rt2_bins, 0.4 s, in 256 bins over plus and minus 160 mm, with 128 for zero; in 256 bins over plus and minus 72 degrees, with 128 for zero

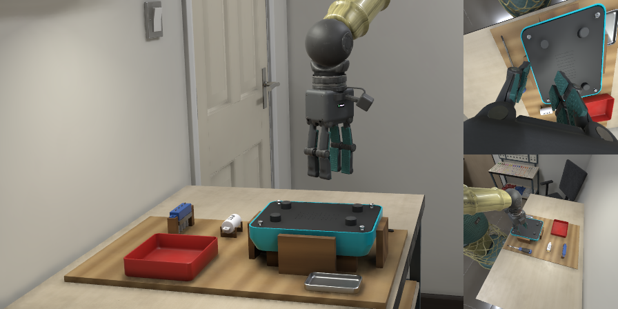R 574 -27 1019, 0 0 -100, 57 82 0, 48. Base. Camera 394 1362 1339, 25 -95 -20, -97 -25 -4

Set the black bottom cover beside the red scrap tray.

0 99 192 129 128 129 102 147 128 128 128
